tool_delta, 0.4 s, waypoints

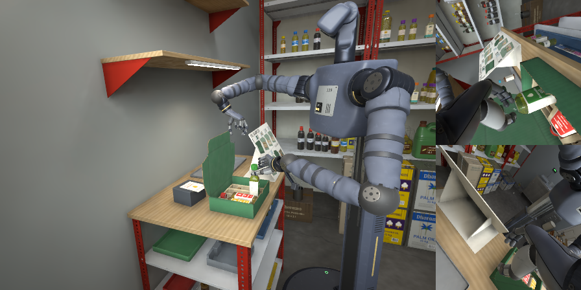R 92 259 1264, -5 100 -3, 99 4 -11, 46, tips 15 17 125, 24 77 126, 6 77 126, -10 40 66, -21 39 60. L 150 396 1010, -81 43 40, -44 0 -90, 17, tips 15 -29 124, 24 -62 126, 7 -61 126, -10 -40 63, -21 -39 57. Base. Camera 536, -1 25 97, 100 5 0

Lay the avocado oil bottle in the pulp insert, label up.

R584468513506499570501t500499500i500500500m500500500r500500500l501500499 L487501524500522500485t502480493i498512496m500510496r500500496l500500496 B500500500
